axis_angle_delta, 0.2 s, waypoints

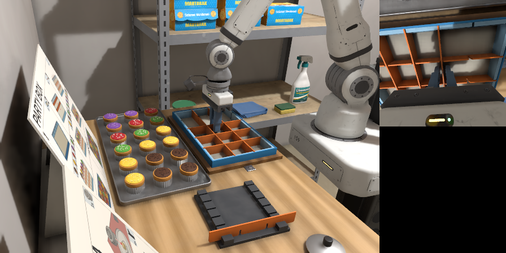R 443 -84 802, 0 0 -100, 11 -99 0, 13. Base. Camera 760 723 1250, -25 -85 -46, -96 27 2

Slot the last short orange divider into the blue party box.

position: 0.1 0.6 2.2; rotation: 0.34 -0.92 0.20 0.3
base: 0.0 0.0 0.0
